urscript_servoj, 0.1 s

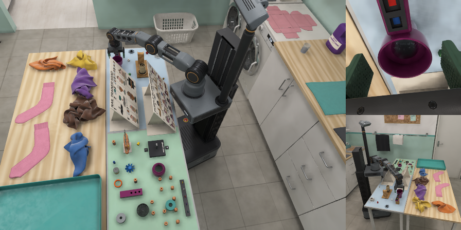R joints 59 73 35 0 72 -130, 389 -552 124, 0 -1 -100, -94 33 0, 92. Torso joints 558. Base. Camera 743 793 1347, -32 -46 -83, -88 48 7
servoj([1.0319, 1.2701, 0.6130, -0.0046, 1.2488, -2.2627])
rq_move(5)
set_torso([0.558])
set_base([0.000, 0.000, 0.0000])

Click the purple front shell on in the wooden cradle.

servoj([1.0152, 1.2248, 0.7252, -0.0052, 1.1818, -2.2455])
set_base([0.000, 0.000, -0.0001])
